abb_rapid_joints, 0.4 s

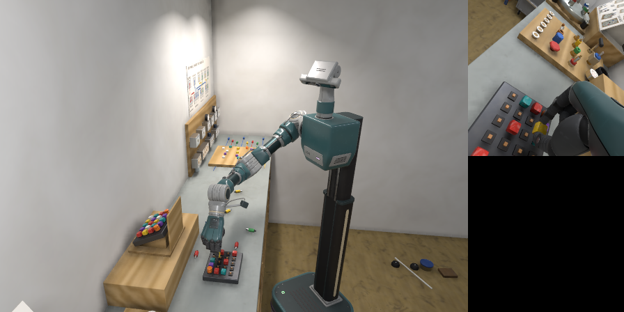R joints 60 -3 -57 54 51 -60 -11, 642 184 78, 0 -1 -100, 57 82 0, 5, tips 16 32 124, 16 59 125, 7 45 62, -10 43 56, -22 41 50. Torso joints 776. Base. Camera 964 1078 866, -37 -85 -39, -92 40 0
MoveAbsJ [59.5,-3.4,-56.7,54.3,51.3,-59.9,-11.0], vmax, fine, tool0;
g_MoveTo 5.2;
Set_thumb [16.3,31.9,124.2];
Set_index [16.4,58.8,125.5];
Set_middle [6.7,45.4,62.4];
Set_ring [-10.0,43.2,56.1];
Set_little [-21.9,41.5,50.5];
Set_torso [775.8];
Set_base [0.0,0.0,0.0];

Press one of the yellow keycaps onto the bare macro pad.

MoveAbsJ [59.4,-3.2,-57.7,54.1,52.2,-59.1,-11.4], vmax, fine, tool0;
g_MoveTo 0.0;
Set_thumb [17.0,49.9,118.3];
Set_index [18.7,42.7,119.4];
Set_middle [6.6,44.6,63.1];
Set_ring [-10.2,43.0,56.0];
Set_little [-21.5,41.5,50.4];
Set_base [0.2,0.3,0.0];
